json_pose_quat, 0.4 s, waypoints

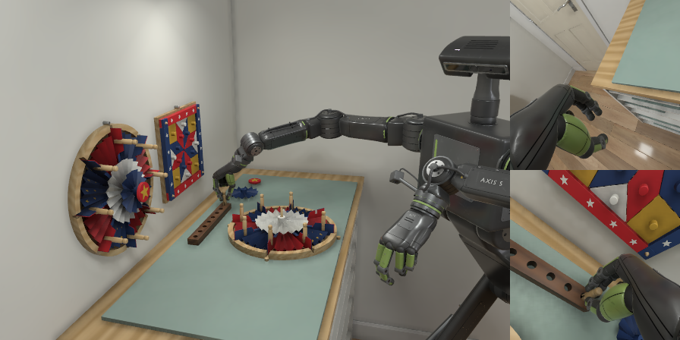R 589 -549 914, 0 0 -100, 82 -58 0, 4, tips 15 36 124, 24 56 126, 6 54 125, -10 40 63, -21 39 57. L 419 220 1007, 1 1 -100, -97 -25 -1, 30, tips 15 -24 124, 24 -69 126, 6 -69 125, -10 -40 66, -22 -39 59. Base. Camera 926 898 1511, -28 -90 -32, -95 31 -3
{"right": {"position": [0.589, -0.549, 0.914], "rotation": [0.001, 0.887, 0.461, 0.000], "gripper": 0.004, "thumb": [0.015, 0.036, 0.124], "index": [0.024, 0.056, 0.126], "middle": [0.006, 0.054, 0.125], "ring": [-0.010, 0.040, 0.063], "little": [-0.021, 0.039, 0.057]}, "left": {"position": [0.419, 0.220, 1.007], "rotation": [0.005, -0.792, 0.611, -0.002], "gripper": 0.030, "thumb": [0.015, -0.024, 0.124], "index": [0.024, -0.069, 0.126], "middle": [0.006, -0.069, 0.125], "ring": [-0.010, -0.040, 0.066], "little": [-0.022, -0.039, 0.059]}, "base": [0.000, 0.000, 0.000]}

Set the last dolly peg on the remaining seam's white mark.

{"right": {"position": [0.560, -0.524, 0.974], "rotation": [0.000, 0.781, 0.624, -0.001], "gripper": 0.000, "thumb": [0.016, 0.045, 0.121], "index": [0.023, 0.049, 0.124], "middle": [0.006, 0.050, 0.123], "ring": [-0.010, 0.040, 0.059], "little": [-0.021, 0.041, 0.053]}, "left": {"thumb": [0.015, -0.025, 0.124], "ring": [-0.010, -0.040, 0.065], "little": [-0.021, -0.039, 0.059]}}
